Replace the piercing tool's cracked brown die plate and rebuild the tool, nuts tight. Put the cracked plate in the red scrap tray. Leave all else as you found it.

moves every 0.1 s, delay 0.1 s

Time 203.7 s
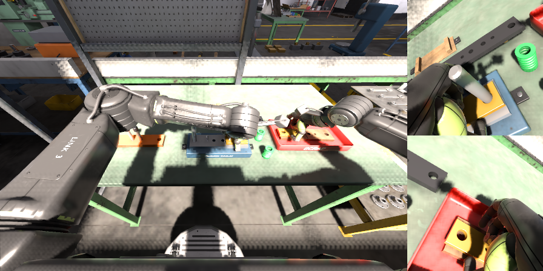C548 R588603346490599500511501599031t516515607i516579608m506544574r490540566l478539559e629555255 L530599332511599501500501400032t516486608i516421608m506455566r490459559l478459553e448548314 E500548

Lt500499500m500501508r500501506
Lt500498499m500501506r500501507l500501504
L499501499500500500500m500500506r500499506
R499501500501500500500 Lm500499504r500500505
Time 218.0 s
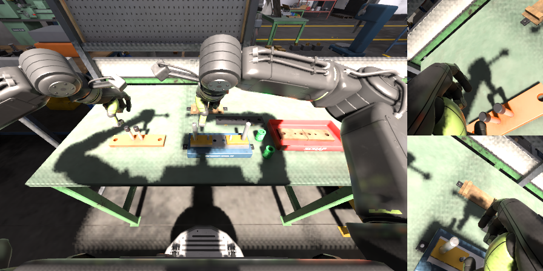C548 R498569332490599499501501600033t516514610i516581612m506543577r490540567l479539560e578537308 L434576340500600500499500400031t516484607i516421608m506457574r490459566l478461560e374547271 E500548

Rt498477511i504522509m498555544r496540553l497523545
Rt499483504i505512502m499553528r497565539l491558538
Rt499490499i504505499m500536509r500548515l493558517
Ri502501500m500518500r501528500l496541496
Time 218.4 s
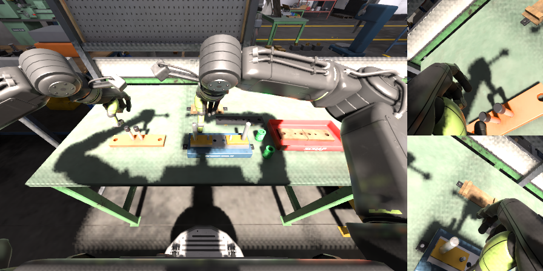C548 R498569332490599499501501600094t516491624i520605624m504594626r487588624l473577610e578537308 L434576340500600500499500400031t516484607i516421608m506457574r490459566l478461560e374547271 E500548

Rm500509499r501512498l500517494
Rr500507499
R504499501t499513501i500491501m500492499r500492500l501494503
R513499508t499517502i500488501m500488500r500488500
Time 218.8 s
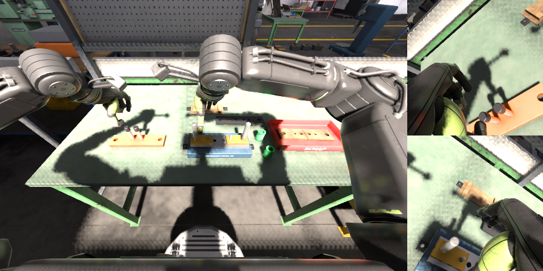C548 R498569332490599499501501600096t516488623i521605624m504606625r488606622l472604603e578537307 L434576340500600500499500400031t516484607i516421608m506457574r490459566l478461560e374547271 E500548

R524499517500499500500t500516501i500487500m500488500r500489500
R535499526t500505500i500490500m500488500r500489500l500494503
R542501531501498499500t500504500i500495500m500495500r500496500l500493503
R544505533i500496500m500495500r500496500
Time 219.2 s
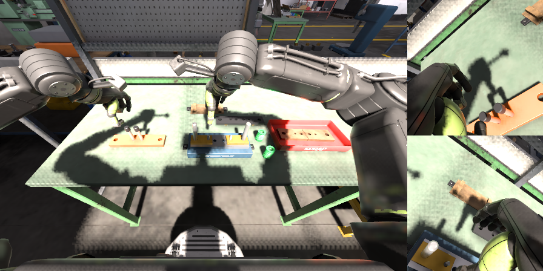C548 R509569341490599499500501600069t515505624i521589625m504589625r488590622l472594607e590541303 L434576340500600500499500400031t516484607i516421608m506457574r490459566l478461560e374547271 E500548

R543510532t500506500i500499500m500501500r500498500
R541519530500499500500t500501500i500499500m500499500r500499500
R538527528500498499500t500503500i500497500m500498500r500499500e523516486
R536532526501498499500t500498500i500499500m500498500e518516488
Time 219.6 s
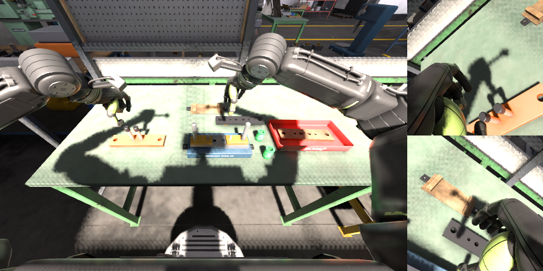C548 R527575355491600499498501600063t515509625i521587625m504588625r488588622l473589609e601547297 L434576340500600500499500400031t516484607i516421608m506457574r490459566l478461560e373548271 E500548

R532531523e515515489
R526525518501499500500i500501500e511512492
R518517512e507510494
R508507505
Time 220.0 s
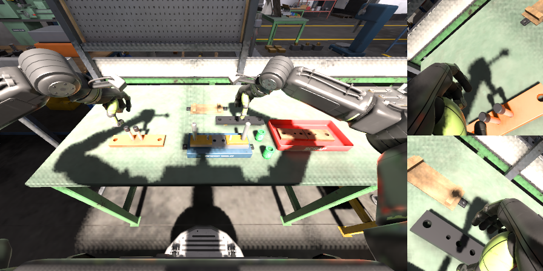C548 R540587365491600499496500600064t515507625i521586625m504587625r488588622l473589609e606553293 L434576340500600500500500400031t516484607i516421608m506457574r490459566l478461560e373547271 E500548

hold
hold
hold
hold
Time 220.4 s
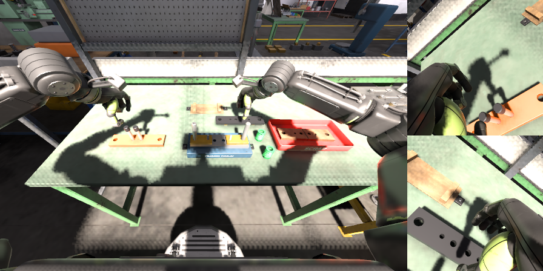C548 R541589365491600500496500600064t515507625i521586625m504587625r488588622l473589609e606553293 L434576340500600500499500400031t516484607i516421608m506457574r490459566l478461560e373547271 E500548

hold
R499499499
hold
hold
R500507498t500502500i500498500m500498500r500498500
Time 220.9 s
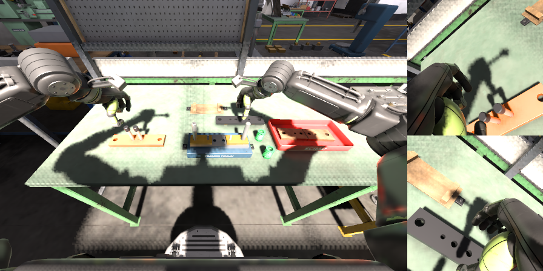C548 R540589366491600500496500600064t515507625i521586625m504587625r488588622l473589609e606553293 L434576340500600500499500400031t516484607i516421608m506457574r490459566l478461560e373547271 E500548

R500516498t500504500m500499500r500497500l500498500
R501520498t501500500i500499500
R501520499t500506500i500497500m500498500
R500518499t500499500i499500500m500499500
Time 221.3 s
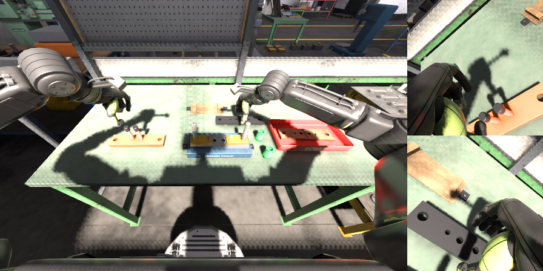C548 R540597365491600500496500600060t515510625i521584625m504585625r488585622l473587609e606557293 L434576340500600500499500400031t516484607i516421608m506457574r490459566l478461560e373547271 E500548

R500514499500500500500t500499500i500501500
R500507499i500501500
Rt500499500
hold
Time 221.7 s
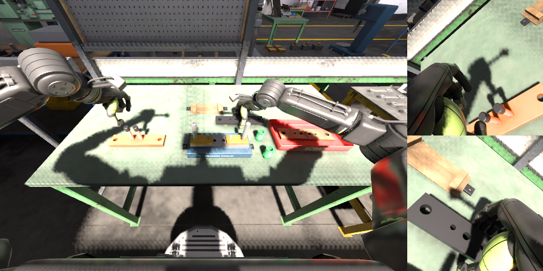C548 R540601365491600500496500600060t515509625i521584625m504584625r488585622l473587609e606559293 L434576340500600500499500400031t516484607i516421608m506457574r490459566l478461560e373547271 E500548

hold
Rt500504500i500495500m500495500r500495500l500495500
hold
Rt500504500i500495500m500495500r500495500l500496500
Rt500504500i500499500m500495500r500495500l500496500
Rt500504500i500501500m500495500r500495500l500496500
